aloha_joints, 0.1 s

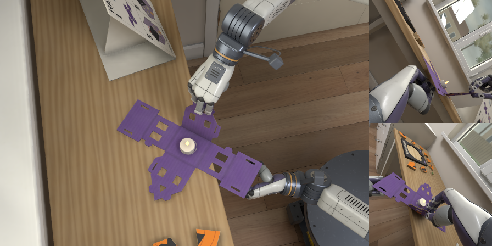R joints 35 54 -32 114 65 -63 -8, 540 -222 818, 17 1 -99, 68 72 12, 0, tips 15 40 124, 23 51 125, 6 51 124, -11 43 56, -22 42 51. L joints 6 2 -57 75 69 47 37, 492 -110 698, 60 -77 22, -79 -62 0, 0, tips 21 -44 80, 18 -48 125, 6 -44 74, -10 -40 66, -22 -39 60. Torso joints 568. Camera 690 287 1835, -8 -43 -90, -98 21 -1
[0.108, 0.043, -0.994, 1.318, 1.200, 0.819, 0.641, 0.00, 0.021, -0.044, 0.080, 0.018, -0.048, 0.125, 0.006, -0.044, 0.074, -0.010, -0.040, 0.066, -0.022, -0.039, 0.060, 0.605, 0.947, -0.566, 1.991, 1.128, -1.106, -0.136, 0.00, 0.015, 0.040, 0.124, 0.023, 0.051, 0.125, 0.006, 0.051, 0.124, -0.011, 0.043, 0.056, -0.022, 0.042, 0.051, 0.568]

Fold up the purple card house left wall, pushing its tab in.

[0.107, 0.043, -0.991, 1.324, 1.203, 0.815, 0.635, 0.00, 0.021, -0.044, 0.081, 0.017, -0.048, 0.124, 0.006, -0.044, 0.075, -0.010, -0.040, 0.066, -0.022, -0.039, 0.060, 0.609, 0.940, -0.573, 1.984, 1.125, -1.112, -0.137, 0.00, 0.019, 0.073, 0.106, 0.020, 0.037, 0.119, 0.005, 0.037, 0.116, -0.011, 0.043, 0.056, -0.022, 0.042, 0.050, 0.568]
